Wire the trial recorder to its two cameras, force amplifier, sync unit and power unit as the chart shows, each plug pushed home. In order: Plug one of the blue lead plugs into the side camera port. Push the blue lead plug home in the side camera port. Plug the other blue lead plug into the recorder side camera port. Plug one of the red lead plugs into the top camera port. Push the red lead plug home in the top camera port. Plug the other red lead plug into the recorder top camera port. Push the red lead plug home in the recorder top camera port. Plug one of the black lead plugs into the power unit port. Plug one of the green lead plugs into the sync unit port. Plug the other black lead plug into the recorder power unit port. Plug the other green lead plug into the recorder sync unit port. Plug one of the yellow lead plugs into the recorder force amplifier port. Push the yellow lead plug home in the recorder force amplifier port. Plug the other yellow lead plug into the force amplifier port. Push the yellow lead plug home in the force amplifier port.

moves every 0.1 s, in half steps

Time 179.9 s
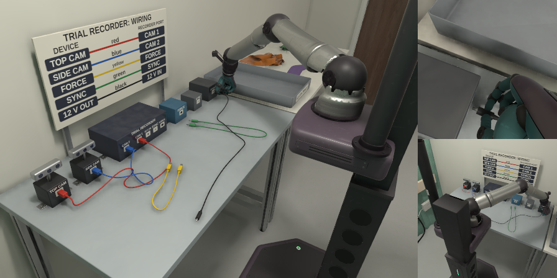C532 R517667621452586484552542574001t518534607i519556609m507546562r490543556l478542551e564564539

R497498500
R496496502
R496498502
R493498502
R490498503
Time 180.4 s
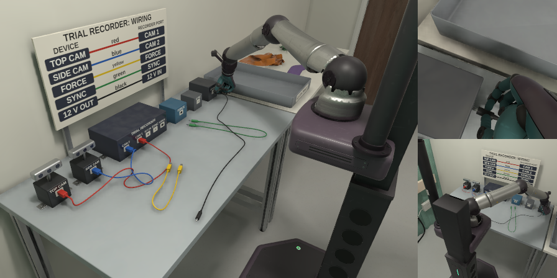C532 R516666622452586484552542574001t518534607i519556609m507546562r490543556l478542551e563565539

hold
Rt501509496i501490493
Rt502511495i502489492
Rt503513494i503487491
Rt503515493i503486490
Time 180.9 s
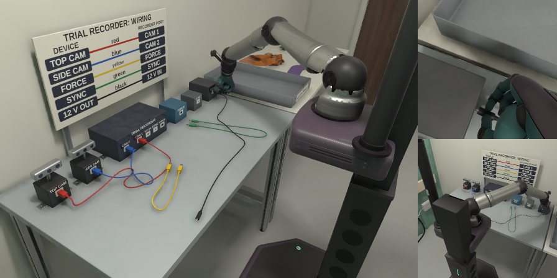C532 R516666622452586484552542574001t517534606i518556608m507546562r490543556l478542551e563566539

Rt503516492i504484489
R497498500t503518490i504483487
R495496503
R492494507
R488494509
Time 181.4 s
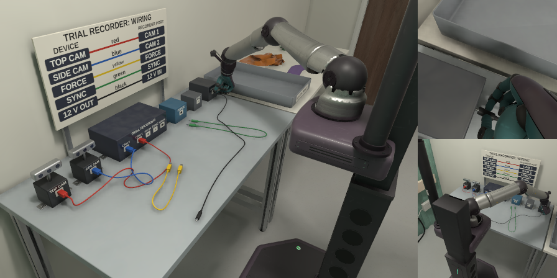C532 R516667622452586484552542574001t517534607i519556608m507546562r490543556l478542551e563567539

R484494510
R483494509
R483494509502500501500
R481492508
R480492510
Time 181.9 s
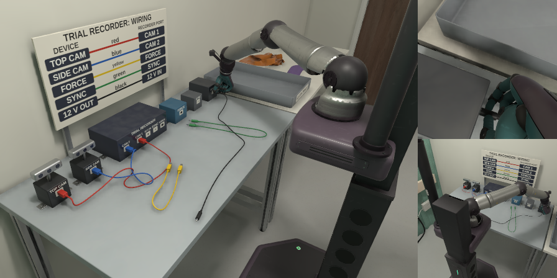C532 R514666623452586484552542574001t514535606i519556608m507546562r490543556l478542551e562570539

hold
hold
Ri504483488
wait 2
R493494502
R497496500
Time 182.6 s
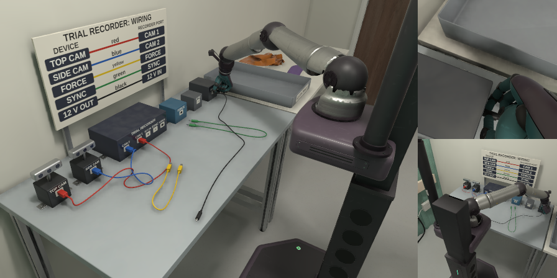C532 R513666624452586484552542574001t514535606i519556608m507546562r490543556l478542551e561571539

R498498499
R500498497
R501498496
Rt504513493i503487492
Rt501505498i501495498
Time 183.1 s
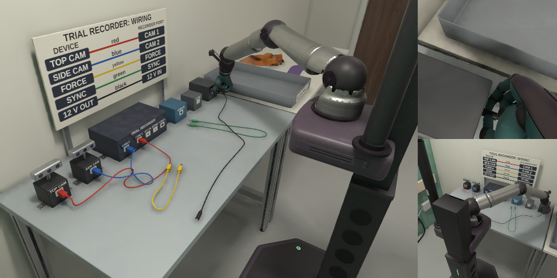C532 R513666623452586485552542574000t515535606i519556608m507546562r490543556l478542551e562569539

R501498498t499499500i500501500
Rt499496502i499503500
Rt499494501i499505499
Rt501490500i499512499m500499505r500498504l501499504
Rt503491499i499510499m500499506r500499504l500499503
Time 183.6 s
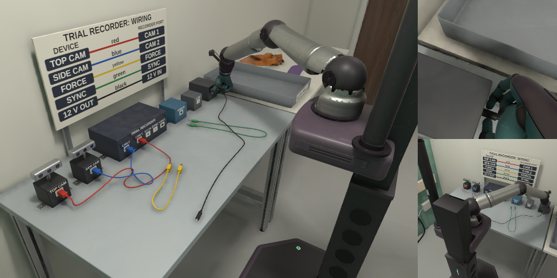C532 R513667624452586485552542574007t514530607i518560608m507546562r490543556l478542551e562569539

Rt503498500i499506500m500498508r500498507l501498506
R502494497m500499507l500500503
R507482501t501503500i500499500r500500504l500500503
R516466502m500500503r500500502l500500502
R531454496m500500502r500500502
